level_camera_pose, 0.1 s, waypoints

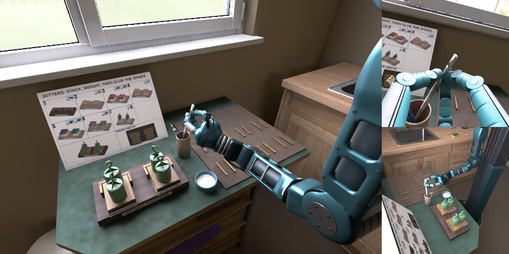R -5 370 581, -47 -10 88, 82 31 48, 1, tips 0 -14 151, 4 2 152, -6 4 152. Base. Camera 551, -1 59 81, 100 2 0
R499593395453490588582531548001t500500500i500500500m500500500 B500500500

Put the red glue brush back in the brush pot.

R497602395453490588582532548010t500516491i478488483m522488483
